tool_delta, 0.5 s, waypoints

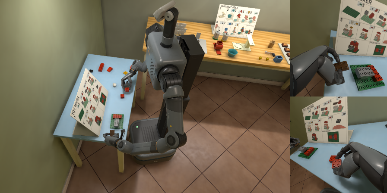R -58 1277 1077, 14 63 -77, -99 12 -8, 13, tips 15 25 123, 25 67 125, 6 43 67, -13 41 59. L -139 1282 650, 2 67 74, 99 -14 10, 14, tips 17 -24 108, 26 -65 110, 6 -45 64, -14 -43 57. Base. Camera 1328, 6 79 62, 100 -7 0

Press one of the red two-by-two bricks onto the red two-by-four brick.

R586534581489504508487t503515496i499485496m500501497r500502497 L500500500500500500486t501497498i499506497m500500500r500500499 B500500500
